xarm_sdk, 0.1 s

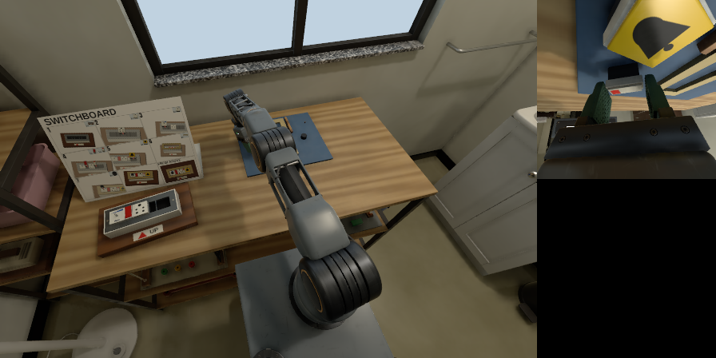R 626 38 48, -37 -25 -90, 55 -83 0, 50. Base. Camera 9 148 713, 55 -15 -82, -26 -97 0
arm.set_servo_cartesian([626.3, 37.5, 47.6, 179.8, 26.2, 33.4])
arm.set_gripper_position(451)
base.move(0.0, 0.0, 0.0)

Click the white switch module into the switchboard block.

arm.set_gripper_position(322)
